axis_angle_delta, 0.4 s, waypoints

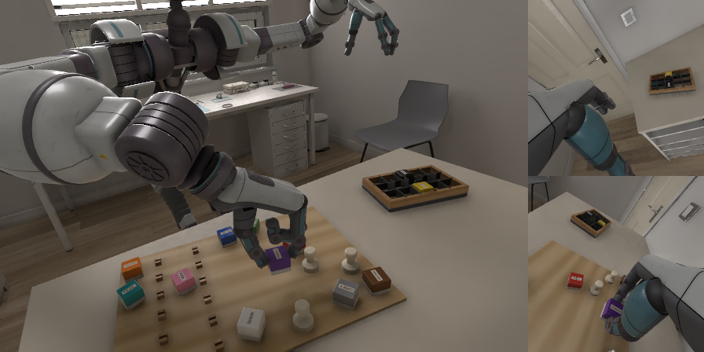R 816 -305 102, 1 2 -100, 51 86 2, 16, tips 21 33 153, 23 83 155, 9 55 81. L 564 423 323, 0 0 -100, -100 0 0, 119, tips 22 14 152, 30 -130 154, 6 -130 154. Camera 1090 -558 425, -67 59 -44, 70 71 -10

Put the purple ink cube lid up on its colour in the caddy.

right position: 0.9 15.1 0.1; rotation: 0.61 -0.37 -0.70 0.7; gripper: 0.0; thumb: 0.0 0.6 -0.1; index: 0.1 -0.6 -0.1; middle: 0.0 0.0 0.0
left position: 0.0 0.0 0.0; rotation: -0.69 -0.73 -0.02 0.1
